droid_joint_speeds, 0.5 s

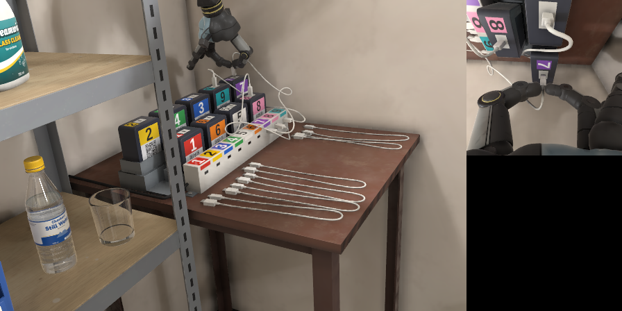R joints 25 76 1 57 -33 44 5, 836 -462 185, -3 -38 -92, 99 -11 1, 4, tips 0 -17 158, 30 127 155, 0 11 160, -30 126 156. Torso joints 821. Base. Camera 191 823 484, 43 -82 -37, -90 -43 -9

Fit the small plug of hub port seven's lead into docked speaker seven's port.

[0.00, 0.02, 0.00, -0.02, 0.00, 0.00, 0.00, 1.00, 0.000, 0.000, 0.000, 0.000, 0.000, 0.000, 0.000, 0.000, 0.000, 0.000, 0.000, 0.000, 0.000, 0.000, 0.000, 0.000]
